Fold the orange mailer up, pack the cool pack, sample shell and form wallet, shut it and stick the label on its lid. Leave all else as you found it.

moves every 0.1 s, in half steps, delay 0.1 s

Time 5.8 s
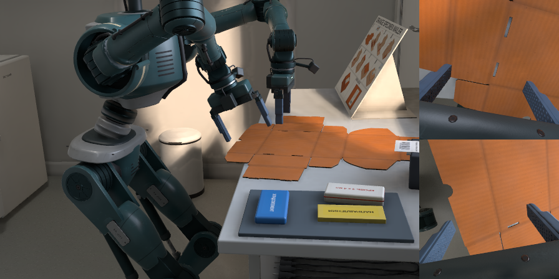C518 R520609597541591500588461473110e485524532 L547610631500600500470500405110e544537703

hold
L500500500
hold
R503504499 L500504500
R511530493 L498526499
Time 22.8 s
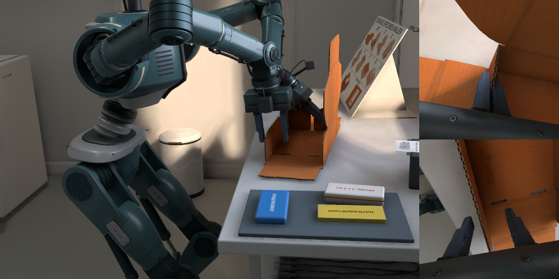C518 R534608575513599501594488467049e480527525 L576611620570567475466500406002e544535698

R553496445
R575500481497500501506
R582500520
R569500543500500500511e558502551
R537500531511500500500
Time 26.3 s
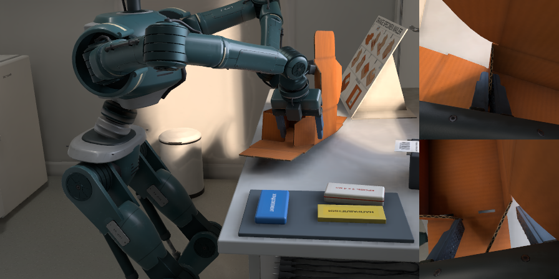C518 R552605576519590540593496463084e477539519 L576611622569568475467498405005e544534700

R504518534485492507517
hold
hold
R504512518
hold
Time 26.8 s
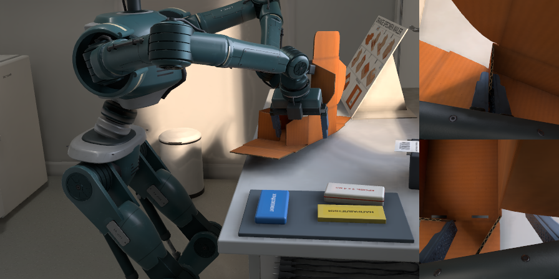C518 R552606578518590539594496466105e480539521 L576611622569568475467498405005e544534700

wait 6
R503512516489500507486
R501510509
R497508501492498505472
R496504482494500504500
R491494462499500504475
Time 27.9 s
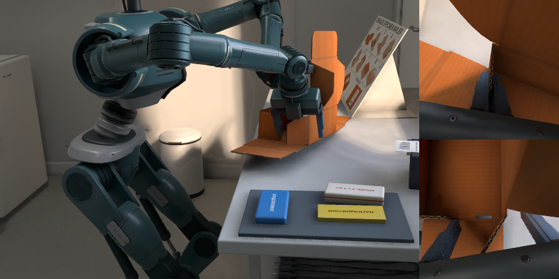C518 R552606579518590539594496467086e479539520 L576611622570568475468498405005e544534699

R483480436504500501500
R477474419505498498481
R479476419500488487500
R487478433493476474484e440500473
R495478445481458454500
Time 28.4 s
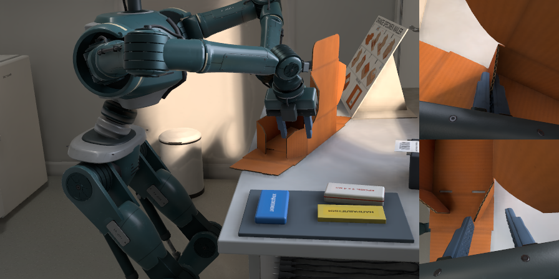C518 R547601563521588543595493470049e466541512 L576611621571567476468501405002e544534697

R500478449471444440483
R502484449470440438500
R503492448472442438484
R502498443471442436500
R500504442471442434485
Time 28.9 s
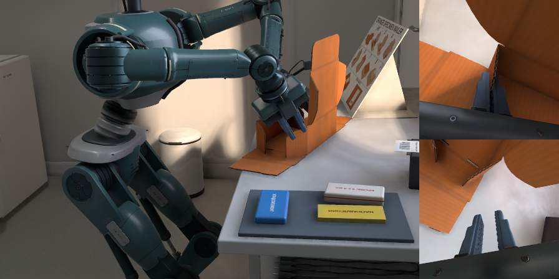C518 R546595549545580539581445520015e449546506 L576611621571567476468501405002e544534697

R499510440475446441500 L501524498495504502500
R496518437479456454500 L501524498490504503500
R490530436486474474500 L501524498485504505500
R485544443495490490500 L500522500478504507500
R490556469 L500524500478504507500
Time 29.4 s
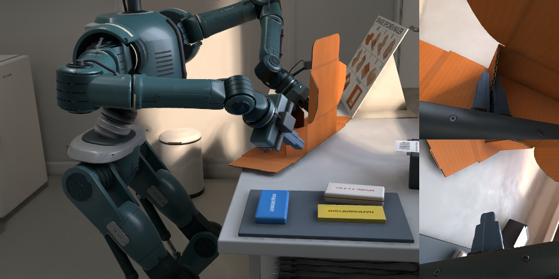C518 R544599533562564546534426558000e435555504 L576611621570567474468497405002e544535699

R501560496 L502524501482502504500
R505542508 L501524498487502501500
R503518503 L501524498490502498500
hold
hold
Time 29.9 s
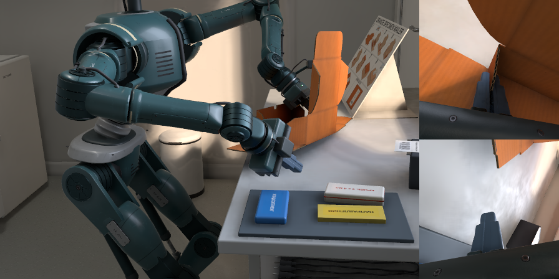C518 R543609530562563546533426558000e435557504 L576610622566568468467487406002e543536705

hold
hold
R504502500
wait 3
R496490518516524519514 L500524496503502493500
R489476534533548538527 L500524496512502490500
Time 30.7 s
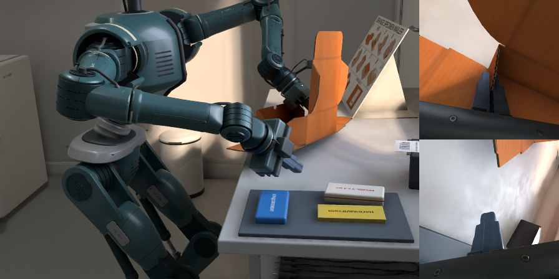C518 R543609530562564546533426558000e436557504 L576610622566568467467487406002e543536705

R484472543539558544500 L500524496514502490500
R483478545539558544529 L500524496511502493500
R484486549540556543500 L501524498505502498500
R482492553538554542525 L503526499
R481498557536550541500 L503528499
